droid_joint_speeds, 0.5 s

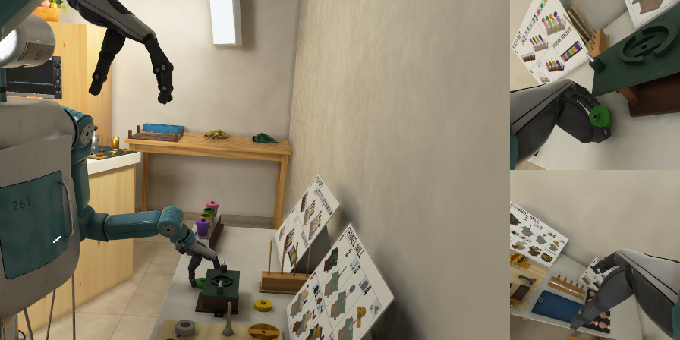R joints 121 32 -60 90 82 -115 54, 438 -177 611, 0 0 -100, 100 0 0, 96, tips 15 -12 123, 21 106 124, 4 106 125. L joints -11 14 14 112 -6 -72 38, 357 430 15, 0 0 -100, -71 -71 0, 45, tips 15 -16 124, 21 -76 125, 4 -76 125. Torso joints 430. Base. Camera 804 -838 662, -23 95 -21, 96 25 7

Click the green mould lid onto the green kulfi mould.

[0.00, 0.00, 0.00, 0.00, 0.00, 0.00, 0.00, 0.00, 0.000, 0.000, 0.000, 0.000, 0.000, 0.000, 0.000, 0.000, 0.000, 0.06, 0.09, 0.08, 0.16, 0.13, -0.23, -0.08, 0.70, 0.000, -0.005, -0.001, 0.000, 0.007, -0.002, 0.000, 0.006, 0.000, 0.000, 0.000, 0.000, 0.000]
